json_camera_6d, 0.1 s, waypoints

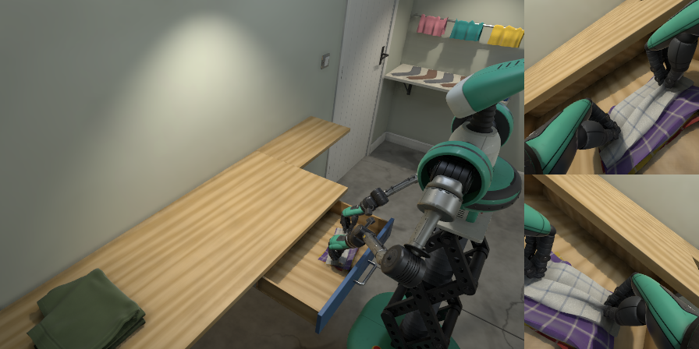R 382 250 1697, -4 90 44, -89 -23 38, 0, tips 15 41 126, 21 53 126, 4 49 126, -12 47 122, -28 49 109. L 322 331 1579, 10 78 62, 80 31 -51, 0, tips 15 -46 125, 23 -51 126, 5 -47 125, -12 -47 122, -28 -49 109. Base. Camera 1924, 1 -83 -56
{"right": {"position": [0.382, 0.250, 1.697], "rotation": [-0.448, 0.379, -0.810, -0.893, -0.234, 0.384], "gripper": 0.000, "thumb": [0.015, 0.041, 0.126], "index": [0.021, 0.053, 0.126], "middle": [0.004, 0.049, 0.126], "ring": [-0.012, 0.047, 0.122], "little": [-0.028, 0.049, 0.109]}, "left": {"position": [0.322, 0.331, 1.579], "rotation": [0.593, -0.548, 0.589, 0.799, 0.313, -0.514], "gripper": 0.000, "thumb": [0.015, -0.046, 0.125], "index": [0.023, -0.051, 0.126], "middle": [0.005, -0.047, 0.125], "ring": [-0.012, -0.047, 0.122], "little": [-0.028, -0.049, 0.109]}, "base": [0.000, 0.000, 0.000]}

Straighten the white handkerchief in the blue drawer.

{"right": {"position": [0.386, 0.239, 1.685], "rotation": [-0.447, 0.378, -0.810, -0.893, -0.234, 0.384], "gripper": 0.000, "thumb": [0.017, 0.062, 0.118], "index": [0.020, 0.040, 0.121], "middle": [0.005, 0.044, 0.122], "ring": [-0.012, 0.047, 0.122], "little": [-0.028, 0.050, 0.109]}, "left": {"position": [0.326, 0.321, 1.568], "rotation": [0.593, -0.549, 0.589, 0.799, 0.311, -0.514], "gripper": 0.000, "thumb": [0.017, -0.064, 0.118], "index": [0.020, -0.039, 0.122], "middle": [0.005, -0.043, 0.123], "ring": [-0.012, -0.048, 0.122], "little": [-0.028, -0.050, 0.109]}, "base": [0.000, 0.000, 0.000]}
